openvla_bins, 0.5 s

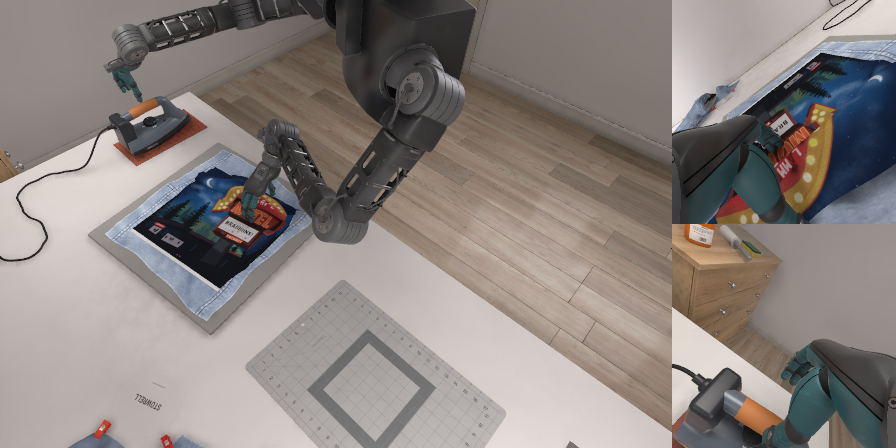R -634 -407 1371, 2 63 78, -74 -51 43, 66, tips 15 7 124, 21 88 126, 4 88 125, -12 88 122. L -224 -61 1295, -2 65 76, 61 -59 53, 96, tips 16 9 123, 22 -105 124, 4 -106 125, -13 -106 122. Base. Camera 986, 1 -64 -77

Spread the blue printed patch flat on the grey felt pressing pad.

128 128 128 128 128 128 176 128 128 128 128 128 128 128 128 128 128 128 128 123 132 122 136 136 125 254 127 131 128 128 128 128 128 129 128 128 128 128 128 128 128
